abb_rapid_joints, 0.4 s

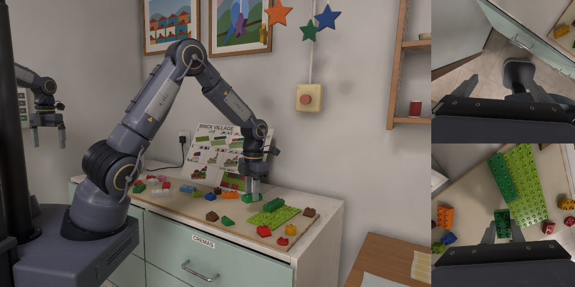R joints 22 24 -29 94 -2 50 3, 349 -529 74, 0 0 -100, -77 -64 0, 30. L joints -18 2 -15 111 -21 70 11, 358 259 213, 0 0 -100, 0 -100 0, 110. Torso joints 536. Base. Camera -544 -595 400, 96 21 -17, 21 -98 0
T_ROB_R: MoveAbsJ [22.5,23.6,-29.4,94.4,-2.3,49.7,3.1], vmax, fine, tool0;
T_ROB_R: g_MoveTo 30.4;
T_ROB_L: MoveAbsJ [-17.6,1.7,-14.7,111.2,-21.0,69.6,10.7], vmax, fine, tool0;
T_ROB_L: g_MoveTo 110.0;
Set_torso [535.9];
Set_base [0.0,0.0,0.0];

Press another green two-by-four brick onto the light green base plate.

T_ROB_R: MoveAbsJ [31.4,24.6,-24.8,91.8,-2.8,49.3,-20.6], vmax, fine, tool0;
T_ROB_R: g_MoveTo 0.4;
